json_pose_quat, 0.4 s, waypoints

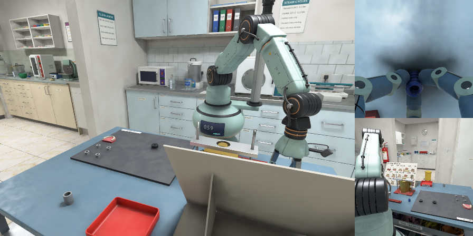R 444 346 871, 1 0 -100, 80 -60 1, 14, tips 0 -15 146, 13 7 146, -13 8 146. Base. Camera 1071 222 1262, -86 -39 -32, -41 91 0
{"arm": {"position": [0.444, 0.346, 0.871], "rotation": [0.002, 0.893, 0.450, 0.005], "gripper": 0.014, "thumb": [0.000, -0.015, 0.146], "index": [0.013, 0.007, 0.146], "middle": [-0.013, 0.008, 0.146]}, "base": [0.000, 0.000, 0.000]}

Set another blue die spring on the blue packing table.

{"arm": {"rotation": [0.002, 0.894, 0.449, 0.003], "gripper": 0.020, "thumb": [0.000, -0.018, 0.147], "index": [0.016, 0.009, 0.146], "middle": [-0.017, 0.010, 0.146]}, "base": [-0.001, 0.000, 0.000]}
